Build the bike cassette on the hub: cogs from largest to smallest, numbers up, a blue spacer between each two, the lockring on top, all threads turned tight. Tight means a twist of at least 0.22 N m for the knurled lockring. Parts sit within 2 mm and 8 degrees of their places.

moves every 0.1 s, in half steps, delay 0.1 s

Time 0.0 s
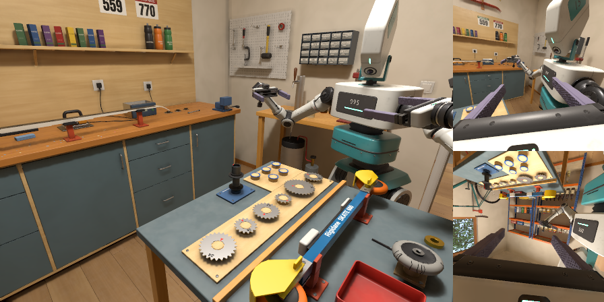C521 R564548548521507402598495520128e604594628 L633540448475507597593475526128e700587399

hold
R500494500 L500494500
R500480500e500482500 L500480500e500480500
R500466500e500464500 L500466500e500464500
R501458501e500458500 L500460500e500458500
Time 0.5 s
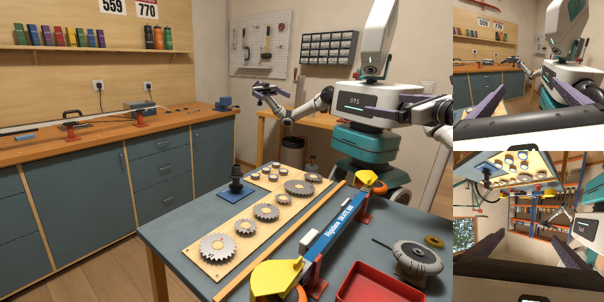C521 R564545548521507402598495520128e603593628 L632536447475507597593475526128e700586399

R500462500e500462500 L500462500e500462500
R500472500e503470500 L500472500e500472503
R500490500
hold
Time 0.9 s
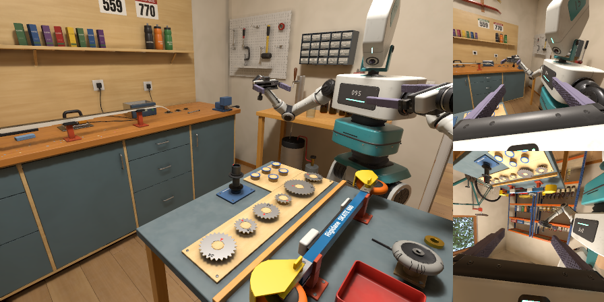C521 R564538548521507402598495520128e603584628 L633529448475507597593475526128e700577399

hold
hold
hold
B500500499
B500500495
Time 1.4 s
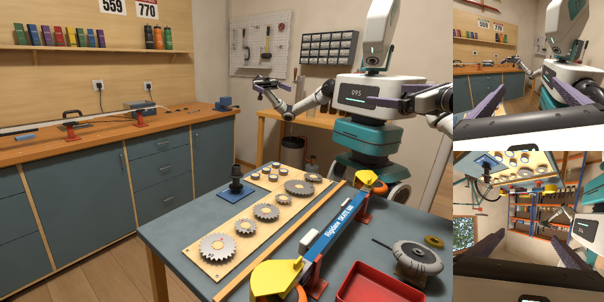C521 R564538548521507402598495520128e604584628 L633529448475507597593475526128e700577399

B501500487
B502500479
B503500471
L499500501 B503500463
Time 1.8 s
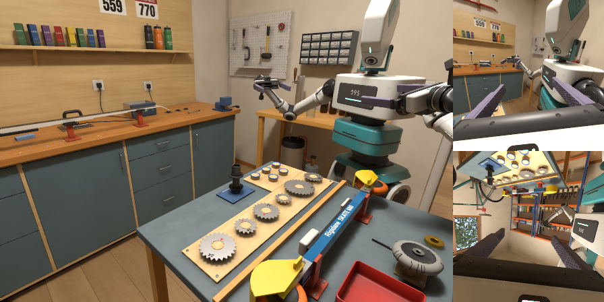C521 R565538553516507402599495516128e607584630 L628529450480507598595475521128e695577398

B503500455
R500500503 B504500449
B505500443
B505499438
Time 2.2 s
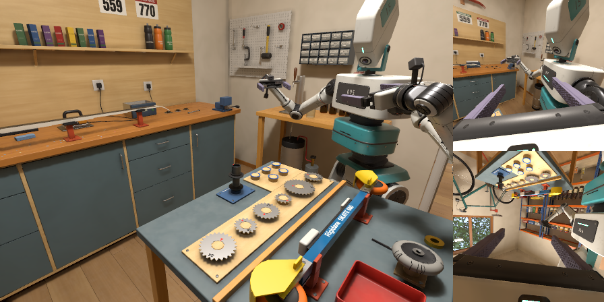C521 R568538569502507400600495502128e620584639 L616529457494507600597475508128e677577397

L499500501 B505499432
R501500501 B505500428
B506500424
B506500422
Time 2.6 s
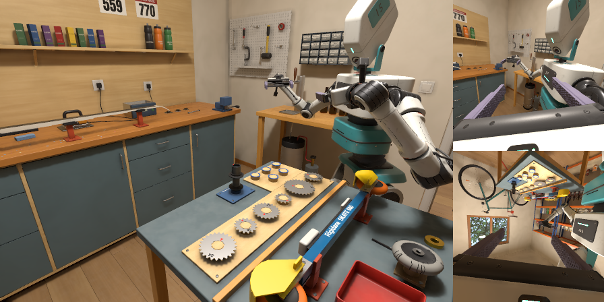C521 R577538591481507402598495480128e641584648 L600529472515507599596475487128e648577400

B507499420
B507499418
L500500500500500500500 B506499418
B506500418
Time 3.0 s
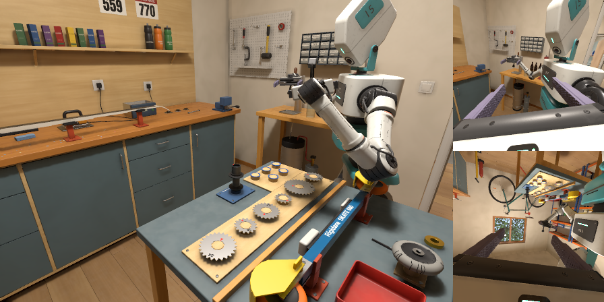C521 R593538614457507410590495457128e669584653 L586529492539507592590475464128e615577411

B506500420
B506500422
B506499425
B506499428
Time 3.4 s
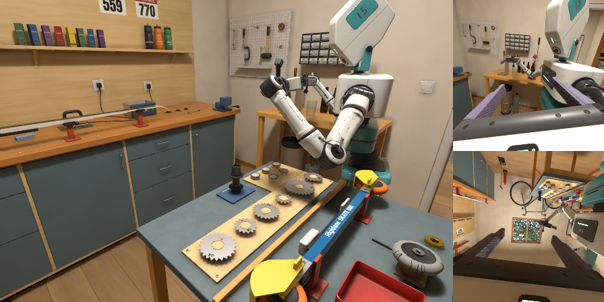C521 R613538631437507423577495436128e697584651 L578529515560507579578475443128e585577429

B505500432
B505500437
B505500443
B504500450
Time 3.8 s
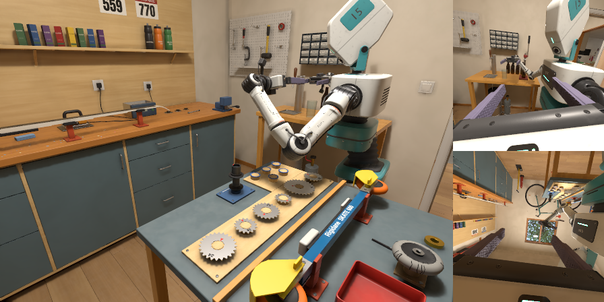C521 R634538642423507437563495422128e720584644 L575529535575507566565475428128e565577451

B503500456
B503500463
R499500499 L499500499 B502500471
B502500479
